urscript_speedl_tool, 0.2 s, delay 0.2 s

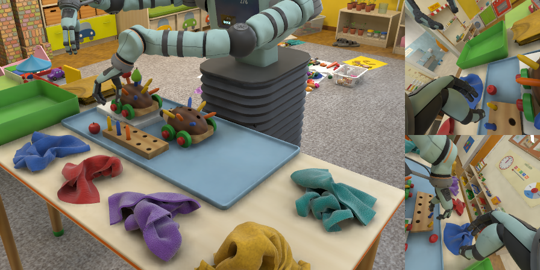R -385 343 1188, 1 100 0, -2 0 -100, 32, tips 13 17 105, 20 61 105, 5 62 106. L -280 480 1113, 3 100 4, 100 -4 9, 26, tips 13 -20 105, 20 -58 105, 5 -59 105. Base. Camera 609, 0 47 88, 100 1 0

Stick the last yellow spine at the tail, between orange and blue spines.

speedl(in_tool([0.000, 0.000, 0.000, 0.00, 0.00, 0.00]), a=5) # right
rq_move(155) # right
set_thumb([0.000, 0.000, 0.000]) # right
set_index([0.000, 0.000, 0.000]) # right
set_middle([0.000, 0.000, 0.000]) # right
speedl(in_tool([0.001, -0.001, 0.026, 0.00, 0.00, 0.00]), a=5) # left
rq_move(175) # left
set_thumb([0.000, 0.000, 0.000]) # left
set_index([0.000, 0.000, 0.000]) # left
set_middle([0.000, 0.000, 0.000]) # left
set_base([0.000, 0.000, 0.00])
